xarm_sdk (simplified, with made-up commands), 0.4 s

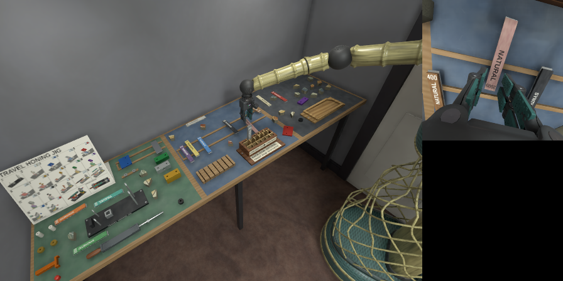R 965 -12 52, 3 -2 -100, 43 90 -1, 33. Base. Camera 415 940 954, 49 -52 -71, -80 -59 -11
arm.set_servo_cartesian([964.5, -12.1, 51.7, -179.7, 2.1, 154.5])
arm.set_gripper_position(253)
base.move(0.0, 0.0, 0.0)

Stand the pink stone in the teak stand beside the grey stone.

arm.set_servo_cartesian([973.1, -15.4, 35.1, -179.7, 3.7, 154.5])
